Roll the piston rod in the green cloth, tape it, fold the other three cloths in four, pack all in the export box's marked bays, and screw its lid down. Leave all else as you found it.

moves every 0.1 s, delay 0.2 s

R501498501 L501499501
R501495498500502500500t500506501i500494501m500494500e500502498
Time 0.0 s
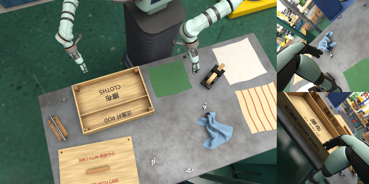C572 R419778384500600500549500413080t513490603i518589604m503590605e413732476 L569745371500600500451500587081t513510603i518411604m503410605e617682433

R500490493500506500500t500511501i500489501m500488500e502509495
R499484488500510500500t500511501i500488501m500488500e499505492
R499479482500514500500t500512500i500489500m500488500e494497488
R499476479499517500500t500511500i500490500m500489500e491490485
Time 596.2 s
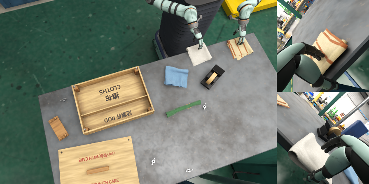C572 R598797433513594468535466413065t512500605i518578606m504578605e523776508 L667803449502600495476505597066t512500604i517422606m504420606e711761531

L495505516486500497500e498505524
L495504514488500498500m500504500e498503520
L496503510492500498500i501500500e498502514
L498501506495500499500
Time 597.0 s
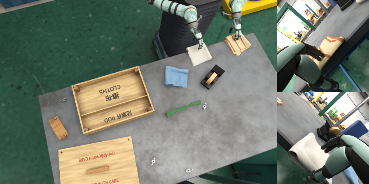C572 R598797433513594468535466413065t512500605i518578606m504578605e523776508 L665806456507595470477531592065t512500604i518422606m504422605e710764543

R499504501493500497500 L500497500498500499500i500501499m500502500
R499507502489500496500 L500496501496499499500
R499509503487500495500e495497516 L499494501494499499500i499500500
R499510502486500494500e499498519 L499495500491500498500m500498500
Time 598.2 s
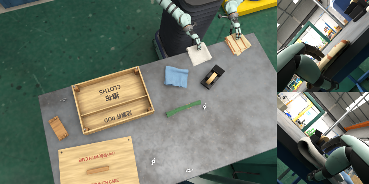C572 R599805432528568432525426437065t512500605i518578606m504578605e527775523 L666806454516575436481566572065t512500604i517422605m504422605e704767549

R501503497489500495500 L501503497485500496500
R501504497490500495500 L501503497484500496500
R501504497490500496500 L501504498485500497500
R500502498492499497500 L500502499489500498500
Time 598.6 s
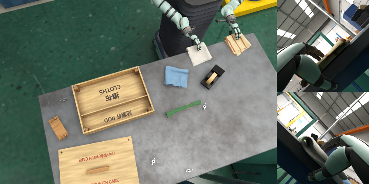C572 R599807430532553421520415451065t512500605i518578606m504578605e525776515 L666807452521557420486582555065t512500604i517422605m504422605e700770548

R500500500495499498500 L500501499494500498500
R500499500 L500500499497500499500
R500499500 L500499500
hold
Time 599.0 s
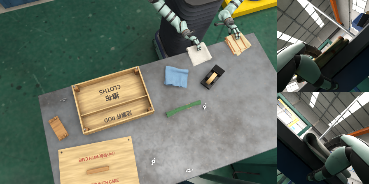C572 R600808429534544417517410460065t512500605i518578606m504578605e526777511 L666808451522544413489590543065t512500604i517422605m504422605e697772546

hold
L500497500503500500500
L500495500507500501500
L500494500511500503500
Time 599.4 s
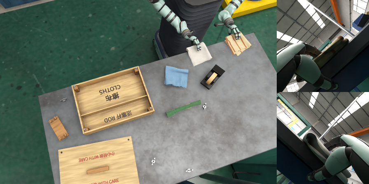C572 R600808429534544417517410460065t512500605i518578606m504578605e526777511 L666808451522545414489589544065t512500604i517422605m504422605e697772546

L499493499513500503500
L499493498514500503500
L500493497514500504500e510494499
L501495494514500504500e510494494
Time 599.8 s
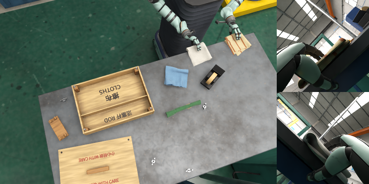C572 R600808429534544417517410460065t512500605i518578606m504578605e526777511 L666806451520562424485579560065t512500604i517422605m504422605e701769548

L501498492514500503500
L500504493509500502500
L500510497504500501500
L500509499
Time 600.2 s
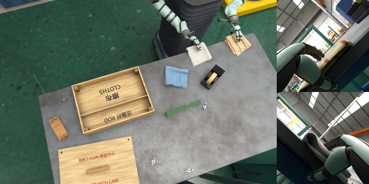C572 R600808429534544417517410459065t512500605i518578606m504578605e526777511 L666807448516576437481565573065t512500604i517422605m504422605e704768545

L500505500
hold
L500500501i501500500
hold
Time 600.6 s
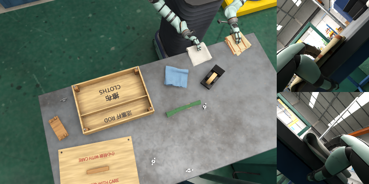C572 R600808429534544417517410460065t512500605i518578606m504578605e526777511 L666810448516576437481565574066t512500604i517421605m504421605e703768545

Li501501500
hold
L499499501i500502500
L499499503
L498500505m500502500
L498500506
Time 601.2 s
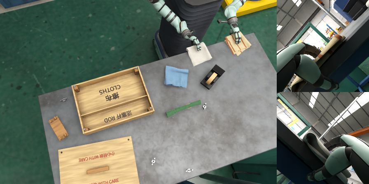C572 R600808429534544417517410459065t512500605i518578606m504578605e526777511 L666810449516576437481565574066t512500604i518421605m504421605e703768546

L498499506i500502501
L498499506i500503501
L498499506
L498499507
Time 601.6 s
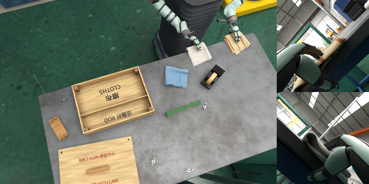C572 R600808429534544417517410459065t512500605i518578606m504578605e526777511 L665810451516576437481565574066t512500604i518421606m504421605e703769548

L498500507i500503500m499503500
L498500506
L499499504
L499500503i500503500m500503500
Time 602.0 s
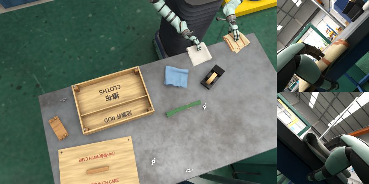C572 R600808429534544417517410459065t512500605i518578606m504578605e526777511 L664810454516576437481565574066t512500604i518421605m503421605e702769550

Li500503500
hold
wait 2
L501496500499500500500
L501492500496500499500
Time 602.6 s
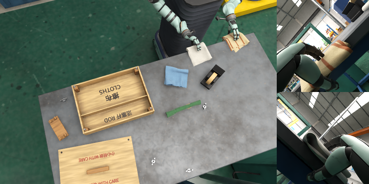C572 R600808429534544417517410459065t512500605i518578606m504578605e526777511 L664810454516576437481565574066t512500604i518422605m503422605e702769550

L502492499491500498500e501499499
L502495498487500497500i500499500m500499500
L502498497486500496500i500498500m500498500
L502501496486500496500
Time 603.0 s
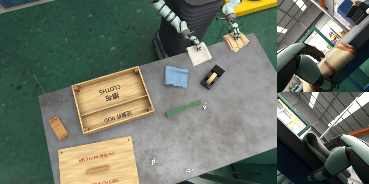C572 R600808429534544417517410459065t512500605i518578606m504578605e526776511 L665807454518567428483574565063t512500604i518424605m503424605e702769550

L502502496486500497500
L501502497486500497500i500499500
L500502498489500497500
L500501498494500498500
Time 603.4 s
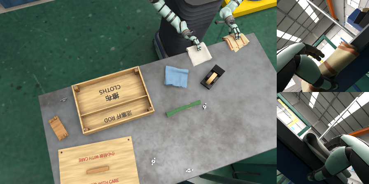C572 R600808429534544417517410459065t512500605i518578606m504578605e526776511 L666808452522549416488587548065t512500604i518422605m503422605e698771548

L500499499497500499500
L500498500499500500500
hold
hold
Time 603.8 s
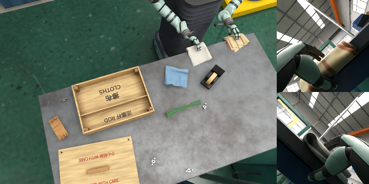C572 R600808429534544417517410459065t512500605i518578606m504578605e526776511 L666808451522544413489590542065t512500604i518422605m503422605e696772547

L499500501502500501500
L499501502504500501500
L499502503505500501500
L498504504507500502500
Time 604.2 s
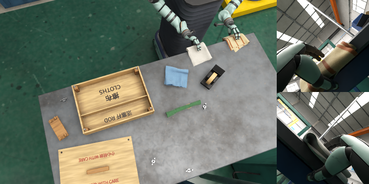C572 R600808429534544417517410459065t512500605i518578606m504578605e526776511 L666808451522546414489589545065t512500604i518422605m503422605e696772548

L498504505508500502500
L498504505507500501500
L499502503506500501500
L499501502504500501500
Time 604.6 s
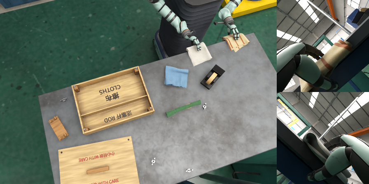C572 R600808429534544417517410459065t512500605i518578606m504578605e526776511 L665811453521556420486583554065t512500604i518422605m503422605e697771550

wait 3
Li500502500
L500499499
L501499498m501502500
L501499497i500502501
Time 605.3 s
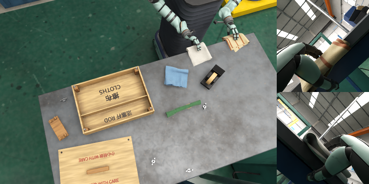C572 R600808429534544417517410459065t512500605i518578606m504578605e526776511 L665812454520559422486581557066t512500604i518421605m503421605e698771550

L501499495i500502501
L502499494
L502499493
L502499494i500503500
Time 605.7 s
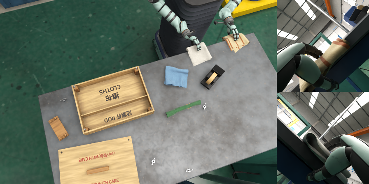C572 R600808429534544417517410460065t512500605i518578606m504578605e526776511 L665811452520558421486581557066t512500604i518421606m504422605e698771549

hold
L501500498
hold
Lm499501500
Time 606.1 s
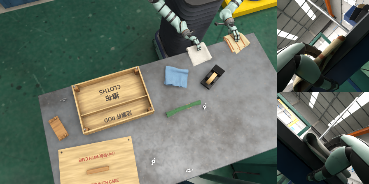C572 R600808429534544417517410459065t512500605i518578606m504578605e526776511 L666811450520558421486581557065t512500604i518422605m504422605e698771548

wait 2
Lm500501501
L500498500
L500496501499500500500e504498498
L500494501497500499500e503499498
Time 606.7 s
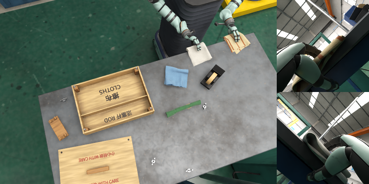C572 R600808429534544417517410460065t512500605i518578606m504578605e526776511 L666811450520558421486581557065t512500604i518422605m503422606e698771548

L500492501495500499500i500501500m500500499
L500494502492500498500i500499500m500499499
L500497502490500498500i500498500
L500499502491500498500
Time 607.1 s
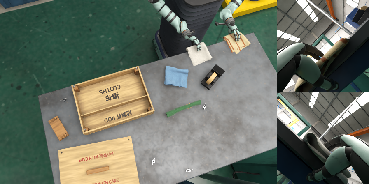C572 R600808429534544417517410459065t512500605i518578606m504578605e526777511 L666809450521552417487586550064t512500604i518424606m503423605e698771547

L500499501493500498500
L499499501
hold
hold
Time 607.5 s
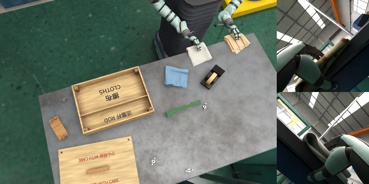C572 R600808429534544417517410459065t512500605i518578606m504578605e526777511 L666809451522542412490591541065t512500604i518422606m503422605e696773547

hold
Rt500503500i500496500m500495500 L500498500t500495500i500504500m500505500
R499497501 L500497501
Rm500495500 L500497502m500505500
R499497502t500503500i500497500m500495500 L499497502t500495500i500504500m500505500
Ri500496500m500495500 L499497501t500495500i500504500m500505500
